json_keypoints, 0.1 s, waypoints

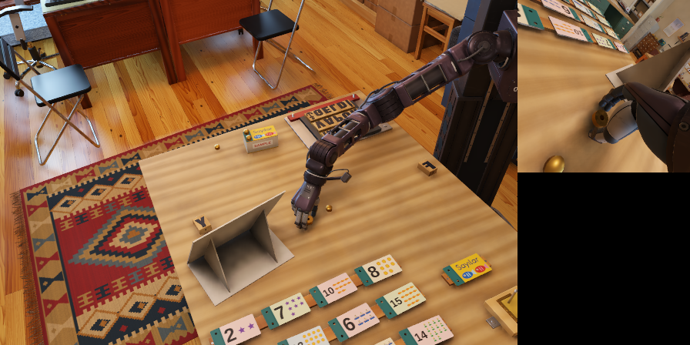R 480 -638 14, 0 0 -100, 86 -50 -1, 41, tips 13 13 105, 20 66 106, 6 66 105, -9 33 55, -18 33 50. Base. Camera 1300 -618 1005, -71 -13 -70, -11 99 -7
{"arm": {"points": [480.2, -638.7, 134.1, 453.5, -622.9, 14.3, 506.0, -653.4, 14.0], "thumb": [12.9, 13.0, 104.6], "index": [19.8, 66.4, 105.7], "middle": [5.6, 66.3, 105.0], "ring": [-8.8, 33.3, 55.4], "little": [-17.9, 32.9, 50.2]}, "base": [0.0, 0.0, 0.000]}

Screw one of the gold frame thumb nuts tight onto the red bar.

{"arm": {"points": [480.1, -636.4, 136.1, 453.1, -620.8, 16.3, 505.9, -651.5, 16.0], "thumb": [13.1, 12.7, 104.6], "index": [19.8, 66.3, 105.7], "middle": [5.8, 66.3, 105.1], "ring": [-8.9, 33.3, 55.4], "little": [-17.4, 32.9, 50.0]}, "base": [0.5, 0.2, 0.000]}
